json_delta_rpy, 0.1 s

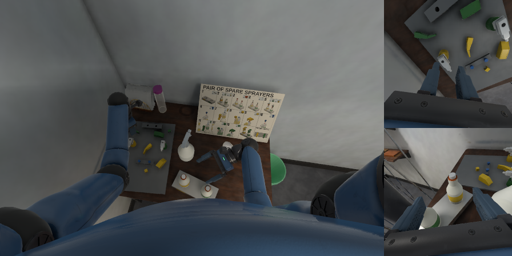R 311 -83 169, -26 86 -43, 96 28 -1, 94. L 552 256 172, -4 7 -100, -82 -57 -1, 34. Base. Camera 95 -6 990, 47 -5 -88, -10 -100 0

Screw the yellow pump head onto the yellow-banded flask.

{"left": {"position": {"x": -1.5, "y": 8.4, "z": -8.9}, "rotation": {"roll": -0.7, "pitch": -0.6, "yaw": 9.2}}}
